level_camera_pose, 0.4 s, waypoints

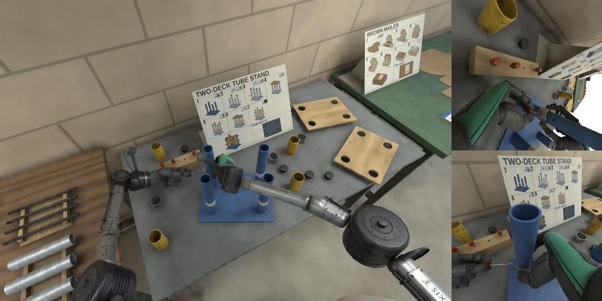R -75 672 425, -52 84 14, 37 7 93, 36, tips 14 19 124, 24 70 125, 7 71 125, -10 43 56, -22 42 51. L -172 680 424, 100 -1 -4, -3 -77 -64, 5, tips 15 -35 124, 24 -55 126, 6 -56 125, -10 -42 56, -22 -42 51. Base. Camera 770, -3 79 61, 100 4 0
R481668356448584514537507593036t500500500i500500500m500500500r500500500l500500500 L457670356600499496497423436005t500500500i500500500m500500500r500500500l500500500 B500500500

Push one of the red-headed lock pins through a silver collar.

R481668356448584514537507593022t502515497i499492498m500493498 L459670356600499496497423436000t503488496i498508497m500504498r499500501l501501501
